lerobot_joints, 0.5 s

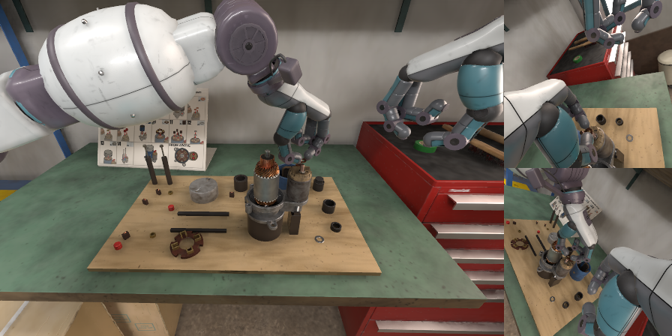R joints 4 110 58 127 106 -65 24, 570 -239 297, 0 0 -100, 84 54 0, 7, tips 24 39 134, 26 78 136, 9 54 93. L joints 129 32 -75 111 85 -71 27, 657 -90 215, -2 -2 -100, -58 82 -1, 1, tips 24 -42 134, 27 -72 135, 9 -55 85. Torso joints 324. Base. Camera 256 2 437, 86 2 -52, 2 -100 0
{"right_j1.pos": 4.1, "right_j2.pos": 110.1, "right_j3.pos": 58.4, "right_j4.pos": 126.8, "right_j5.pos": 106.1, "right_j6.pos": -65.2, "right_j7.pos": 23.5, "right_grip.pos": 6, "right_thumb_x.pos": 24.1, "right_thumb_y.pos": 39.0, "right_thumb_z.pos": 133.5, "right_index_x.pos": 26.2, "right_index_y.pos": 77.6, "right_index_z.pos": 135.7, "right_middle_x.pos": 8.8, "right_middle_y.pos": 54.3, "right_middle_z.pos": 92.5, "left_j1.pos": 128.8, "left_j2.pos": 32.0, "left_j3.pos": -74.5, "left_j4.pos": 111.3, "left_j5.pos": 85.3, "left_j6.pos": -70.8, "left_j7.pos": 27.5, "left_grip.pos": 0, "left_thumb_x.pos": 24.4, "left_thumb_y.pos": -42.3, "left_thumb_z.pos": 133.8, "left_index_x.pos": 27.0, "left_index_y.pos": -71.7, "left_index_z.pos": 135.2, "left_middle_x.pos": 8.6, "left_middle_y.pos": -54.7, "left_middle_z.pos": 85.2, "t1.pos": 324.2, "forward.pos": 0.0, "left.pos": 0.0, "turn_left.pos": 0.0}

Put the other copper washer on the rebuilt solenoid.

{"right_j1.pos": 4.1, "right_j2.pos": 110.1, "right_j3.pos": 58.4, "right_j4.pos": 126.8, "right_j5.pos": 106.1, "right_j6.pos": -65.2, "right_j7.pos": 23.5, "right_grip.pos": 6, "right_thumb_x.pos": 24.2, "right_thumb_y.pos": 39.0, "right_thumb_z.pos": 133.5, "right_index_x.pos": 26.0, "right_index_y.pos": 77.5, "right_index_z.pos": 135.6, "right_middle_x.pos": 8.8, "right_middle_y.pos": 54.4, "right_middle_z.pos": 92.7, "left_j1.pos": 128.5, "left_j2.pos": 31.9, "left_j3.pos": -74.7, "left_j4.pos": 111.4, "left_j5.pos": 85.0, "left_j6.pos": -70.6, "left_j7.pos": 27.6, "left_grip.pos": 0, "left_thumb_x.pos": 24.6, "left_thumb_y.pos": -44.6, "left_thumb_z.pos": 132.9, "left_index_x.pos": 27.1, "left_index_y.pos": -69.3, "left_index_z.pos": 134.2, "left_middle_x.pos": 8.6, "left_middle_y.pos": -54.9, "left_middle_z.pos": 84.5, "t1.pos": 324.2, "forward.pos": -0.1, "left.pos": 0.0, "turn_left.pos": 0.0}
